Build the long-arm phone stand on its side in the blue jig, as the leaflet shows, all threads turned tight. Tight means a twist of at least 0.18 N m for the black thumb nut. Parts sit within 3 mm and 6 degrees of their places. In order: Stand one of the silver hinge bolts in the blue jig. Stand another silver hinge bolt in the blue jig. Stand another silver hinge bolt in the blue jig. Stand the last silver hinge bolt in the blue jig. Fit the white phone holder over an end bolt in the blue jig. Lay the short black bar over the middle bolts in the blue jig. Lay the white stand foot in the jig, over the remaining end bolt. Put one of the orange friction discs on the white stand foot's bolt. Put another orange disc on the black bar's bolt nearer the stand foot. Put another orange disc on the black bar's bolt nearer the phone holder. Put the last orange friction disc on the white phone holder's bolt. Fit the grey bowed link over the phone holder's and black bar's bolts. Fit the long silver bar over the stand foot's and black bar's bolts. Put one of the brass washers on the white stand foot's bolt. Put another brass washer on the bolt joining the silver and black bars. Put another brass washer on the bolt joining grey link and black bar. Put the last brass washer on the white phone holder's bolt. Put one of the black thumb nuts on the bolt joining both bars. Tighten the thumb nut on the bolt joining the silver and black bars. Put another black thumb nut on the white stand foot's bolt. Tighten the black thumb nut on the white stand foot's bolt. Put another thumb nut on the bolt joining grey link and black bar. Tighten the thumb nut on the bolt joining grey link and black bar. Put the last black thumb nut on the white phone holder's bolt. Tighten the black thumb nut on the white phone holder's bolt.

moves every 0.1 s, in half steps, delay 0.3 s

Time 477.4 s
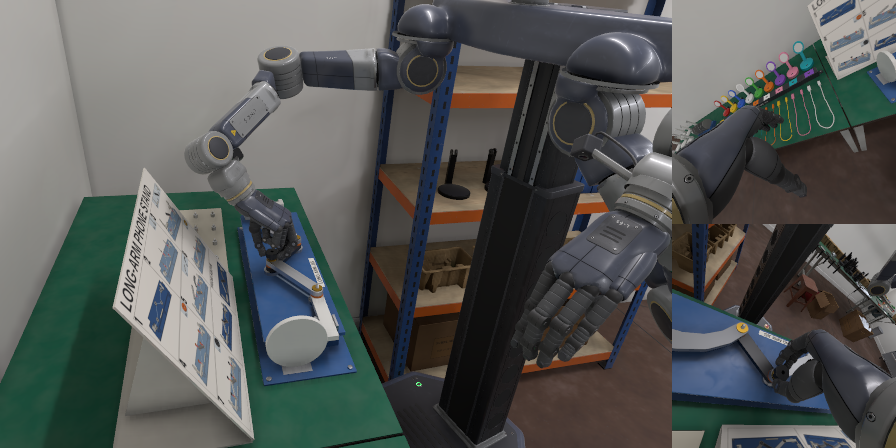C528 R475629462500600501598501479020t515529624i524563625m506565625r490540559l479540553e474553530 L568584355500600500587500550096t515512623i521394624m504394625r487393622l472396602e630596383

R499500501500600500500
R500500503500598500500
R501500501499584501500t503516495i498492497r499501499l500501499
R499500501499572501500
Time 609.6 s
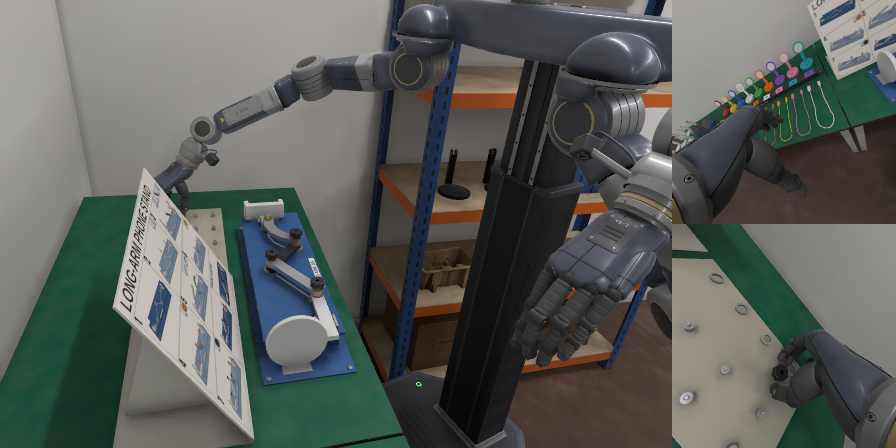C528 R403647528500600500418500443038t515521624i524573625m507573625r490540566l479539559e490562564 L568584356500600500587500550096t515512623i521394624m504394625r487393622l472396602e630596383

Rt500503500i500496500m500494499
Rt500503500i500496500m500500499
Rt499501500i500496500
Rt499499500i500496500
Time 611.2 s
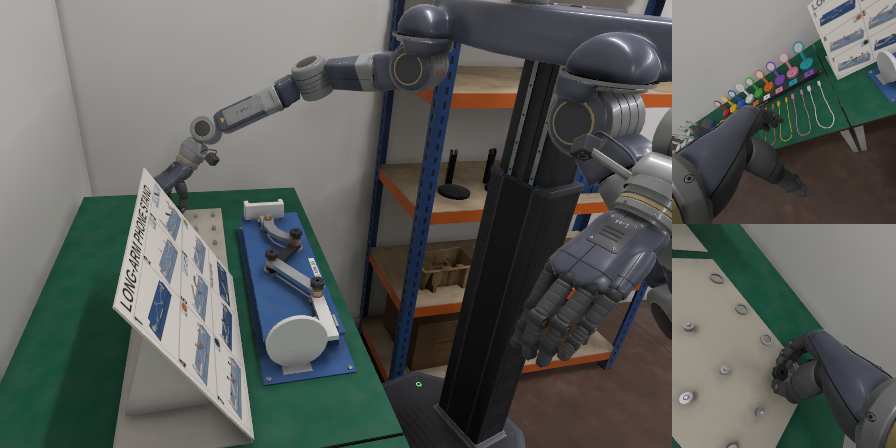C528 R403647528500600500418500443022t515528624i524565625m506565625r490540560l479540554e490562564 L568584356500600500587500550096t515512623i521394624m504394625r487393622l472396602e630596383

R522438493500468500500
R543432485500458500500
R565434478500452500500m500497499r500501499l500500499
R581444473500448500500t500507499e535484536
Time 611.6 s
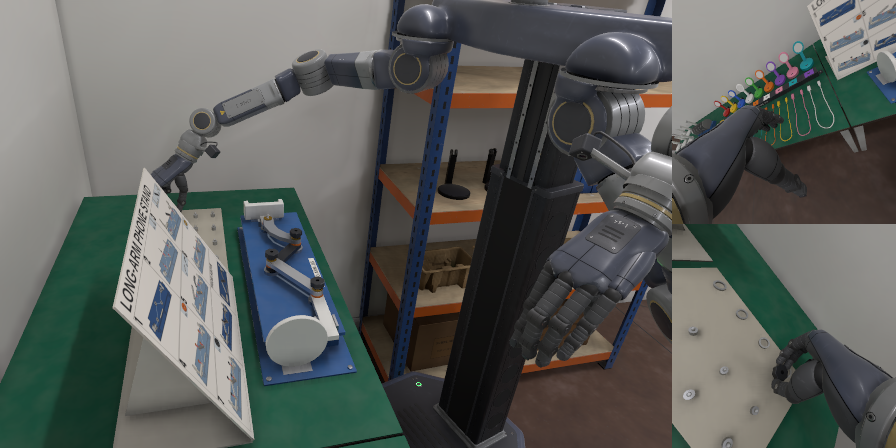C528 R404639527500600500424500435022t515528624i524565625m506565625r490541559l478541554e491557567 L567584356500600500587500550096t515512623i521394624m504394625r487393622l472396602e630596383

R589458470499448499500t500508498m500496498r500501498l500501498e531490531
R593470468499448499500i500496500r500501498e530492527
R597476466499446499500t501508498m500495499r500501498
R599484465501446499500i499495499m500495499l500500499
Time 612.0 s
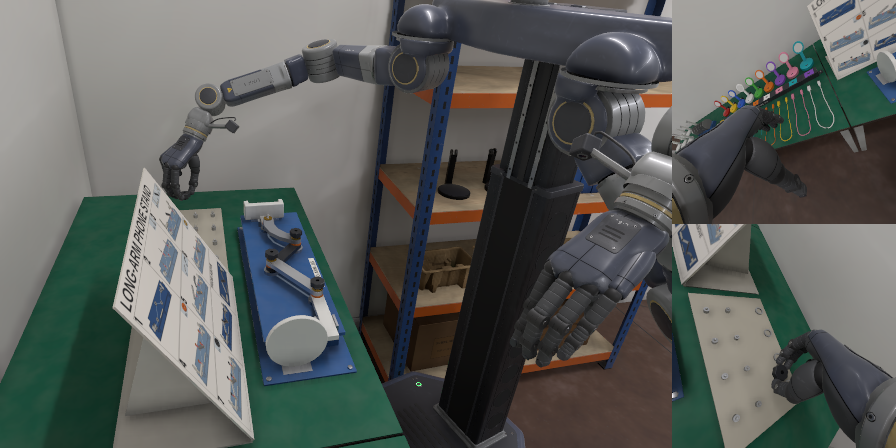C528 R419626522499600500452500412022t515528624i524565625m506565625r490542559l478541553e498552575 L568584356500600500587500550096t515512623i521394624m504394625r487393622l472396602e630596383

R599490465501448499500
R600496466499448499500
R597500466499448499500
R589504470500452497500
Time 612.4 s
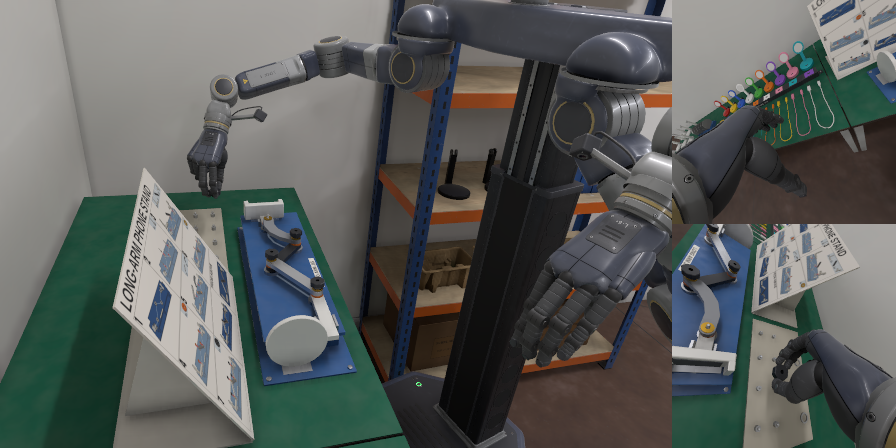C528 R440622515499600501491501400021t515528624i524564625m506565625r490543557l478542552e503550580 L568584356500600500587500550096t515512623i521394624m504394625r487393622l472396602e630596383

R577508475501458499500
R558510480500468500500t500507498i500497499m500496498
R540510485499478499500t500506499m500497499l501500500
R522506493i500498500r500500501l501500501
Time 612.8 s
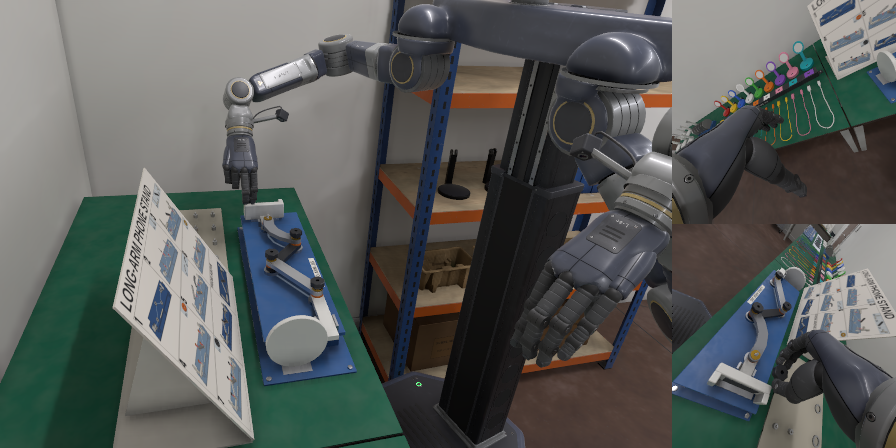C528 R460622508500600500529501404021t515528624i523564625m506565625r490543556l478541551e505550581 L568584356500600500587500550096t515512623i521394624m504394625r487393622l472396602e630596383

hold
R501498501500500500500
hold
R501500501
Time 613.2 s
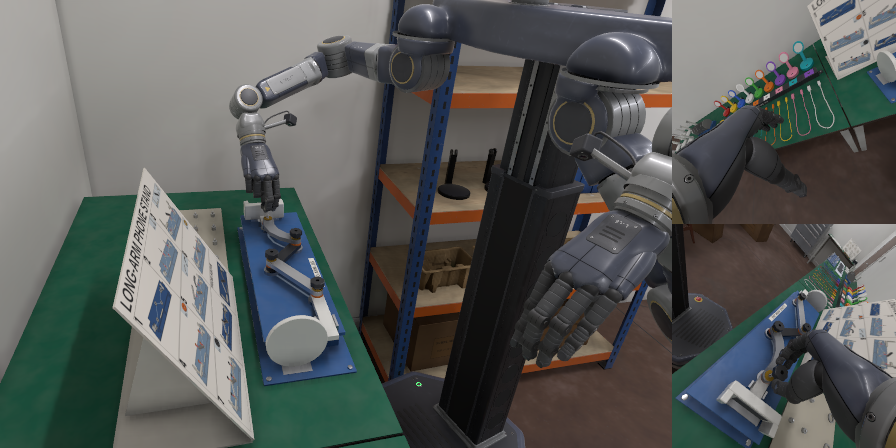C528 R467624506500600500542500409022t515528624i524564625m507565625r490543557l478541552e504551580 L568584356500600500587500550096t515512623i521394624m504394625r487393622l472396602e630596383

R501506501
R501510501
R501510501
R501508501
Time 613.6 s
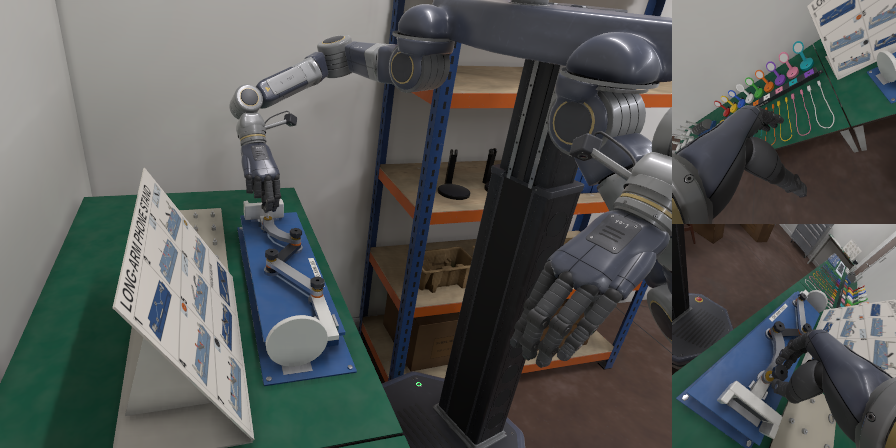C528 R467625506500600500542500409022t515528624i524564626m507565626r490543557l478541552e504551580 L568584356500600500587500550096t515512623i521394624m504394625r487393622l472396602e630596383

R501506501
R501506501
R501508501
R503508500
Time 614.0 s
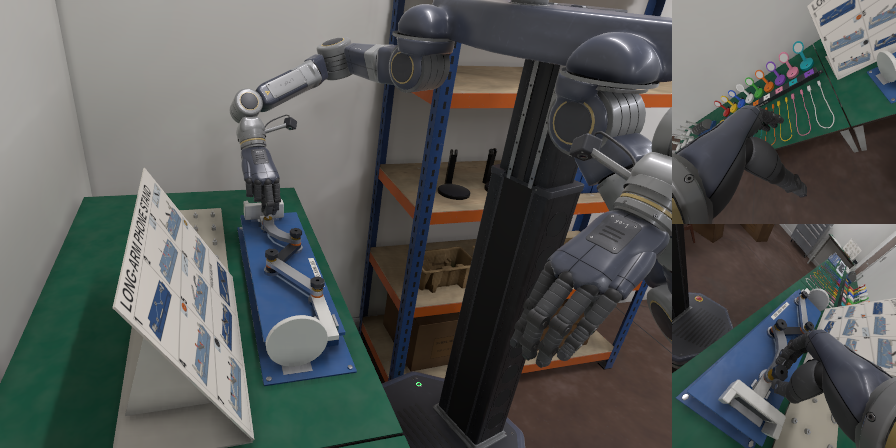C528 R467627506500600500542500409022t515528624i524564626m507565626r490543557l478541552e504552580 L568584356500600500587500550096t515512623i521394624m504394625r487393622l472396602e630596383

hold
R501500501
hold
hold
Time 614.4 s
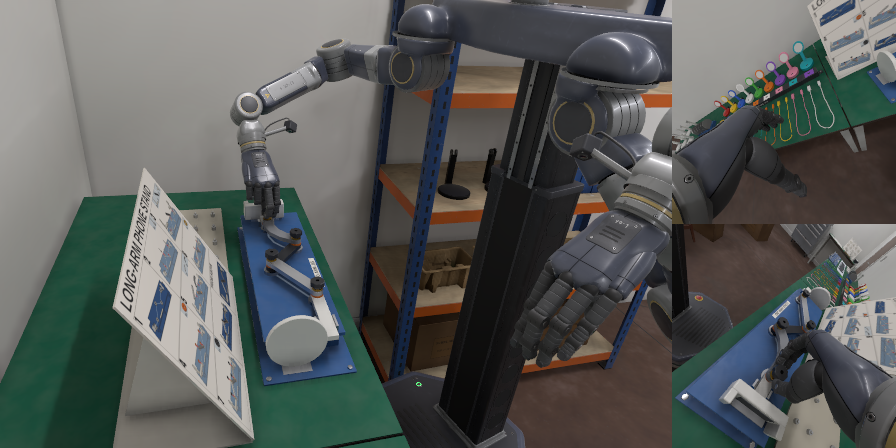C528 R467628506500600500542500409022t515528625i524564626m507565625r490543557l478541552e504553580 L568584356500600500587500550096t515512623i521394624m504394625r487393622l472396602e630596383

Rt501508498i499496498m500496498r500499501l500499501
R500500500500504500500t502511497i499494498m500494498r500499500
R501500499500530500500t502512497r500500499l500500499
R503500500500560500500t501512497i499494499m499494498
R501500501500572500500r500501498
R501500501500572500500e538472523
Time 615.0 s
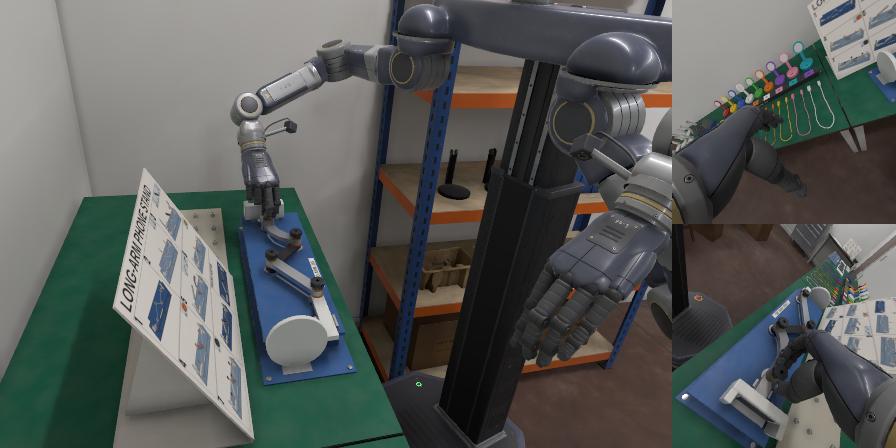C528 R467628506500600500541500409021t516528624i524564625m507565625r490542558l478541553e504553580 L568584356500600500587500550096t515512623i521394624m504394625r487393622l472396602e630596383

R500500500501572501500
R500500500501566501500t501509498i499495499m500496499e506438505
R500500500499536501500t501503500i500499500m500499500 Le500500500
R500500500497500500500t500499500i500501500m500501500
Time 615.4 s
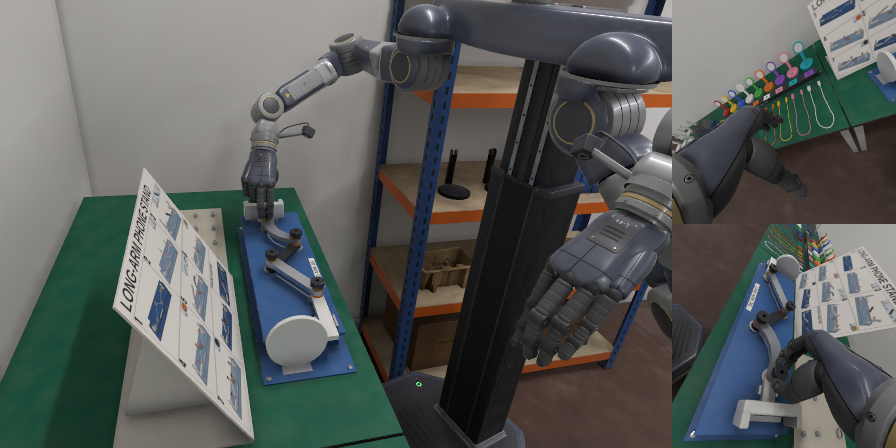C528 R467628506500600500492500400021t515528624i524564625m506564625r490543556l478541551e513549586 L568584356500600500587500550096t515512623i521394624m504394625r487393622l472396602e630596383

R501500501500462500500t500498500i500503500m500502500
R501500501500432500500t500497500i500504500m500504500
R501500499499416499500t500496500i500504500m500505500
R501498499499408499500t500496500i500505500m500505500r500498504l500500503
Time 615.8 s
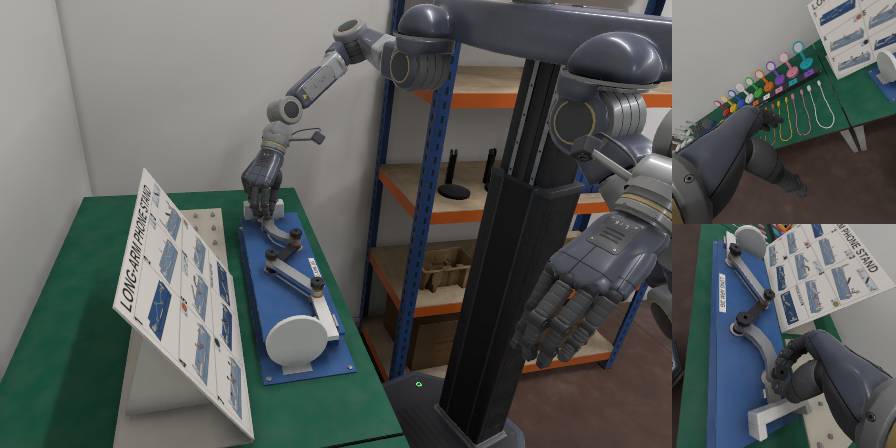C528 R467628506500600501469501405023t515526625i524565626m506565625r490543556l478541551e515546587 L568584355500600500587500550096t515512623i521394624m504394625r487393622l472396602e630596383

R503498500500406500500t500498500r500499504l500499503
R503498500500404500500r500498507l501497504
R501498501500404500500l501499504
R503498503500404500500r500499505
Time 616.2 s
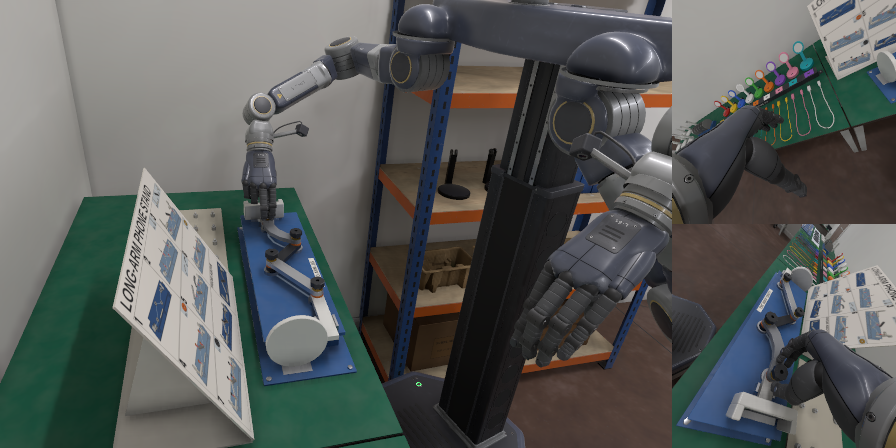C528 R467629506500600500525500403032t515523625i524569626m506570625r490542557l478541552e508553582 L567584356500600500587500550096t515512623i521394624m504394625r487393622l472396602e630596383

R503498503500404500500r500500502l500501503
R501500501500404500500r500500502l500500502
R501500501500406500500
R501498501501406501500
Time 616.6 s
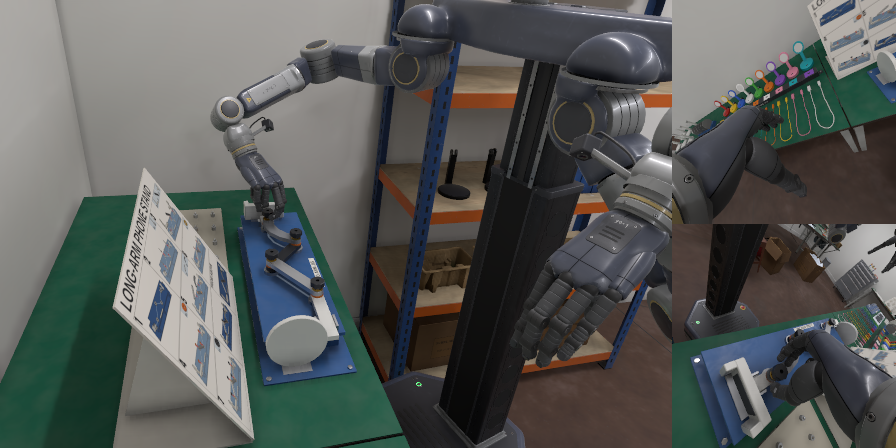C528 R467629506500600500583500445034t515522625i524571626m506571625r490540564l479539557e492553569 L567584356500600500587500550096t515512623i521394624m504394625r487393622l472396602e630596383

R501498501501404501500l501500501
R501500501500404500500t500502500i500498500m500499500
R501500501500406500500t500506500i500494500m500495500
R501498501500406500500i500494500
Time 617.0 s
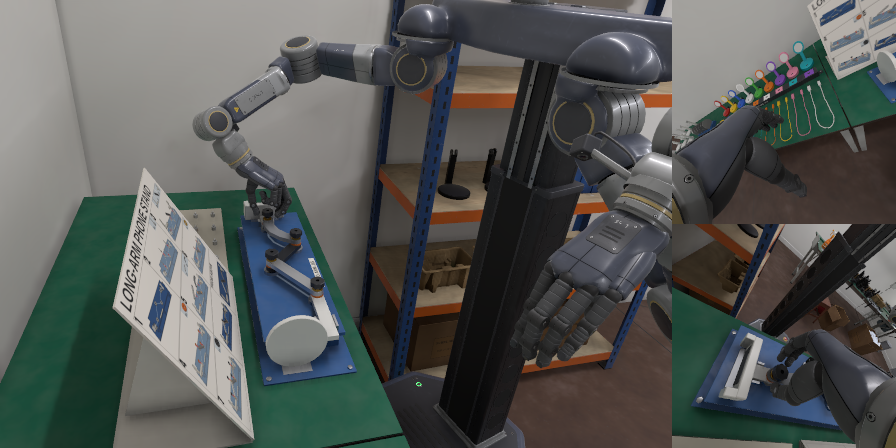C528 R467628506500600500599500515034t515522625i524571626m506571625r490540566l478539559e482550555 L567584355500600500587500550096t515512623i521394624m504394625r487393622l472396602e630596383

R503498500500430500500t500506500i500494500m500495500e492488479
R501500501500470500500t500503500i500494500m500495500
Rt500500499i500493500m500498500
R501500501t500505498i499497499
